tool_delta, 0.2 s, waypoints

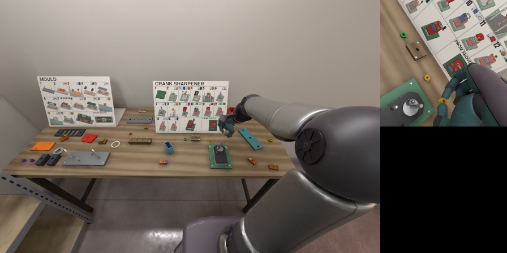R 169 515 461, 7 99 -15, -41 16 89, 2, tips 18 34 106, 18 57 108, 6 44 65, -10 43 57, -22 41 52. Base. Head 0 45. Camera 1417, 0 71 71, 100 0 0

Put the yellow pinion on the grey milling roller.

R527488495503499493498t500503498i501497499m500500501r500500500l500500500
